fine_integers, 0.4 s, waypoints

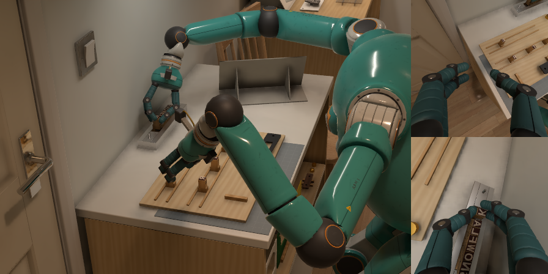R 659 -70 61, 13 61 -78, 93 20 31, 8, tips 0 -13 145, 12 9 145, -12 16 147. L 472 369 180, 50 -36 -79, -58 -81 0, 38, tips 0 28 145, 12 -27 146, -12 -27 146. Base. Camera 119 1546 943, 21 -85 -49, -97 -22 -4
65913,-7044,6077,-16186,-22089,-8674,849,0,-1287,14524,1152,937,14535,-1151,1607,14688,47162,36878,18028,26606,-8608,9231,3768,0,2799,14535,1152,-2679,14626,-1152,-2679,14626,0,0,0

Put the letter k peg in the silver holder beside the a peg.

66001,-7434,5077,-16177,-22106,-8669,0,0,-843,14349,1152,983,14528,-1152,934,14485,47120,36962,18058,26608,-8605,9229,3823,0,2794,14541,1152,-2677,14609,-1152,-2676,14609,1,13,0
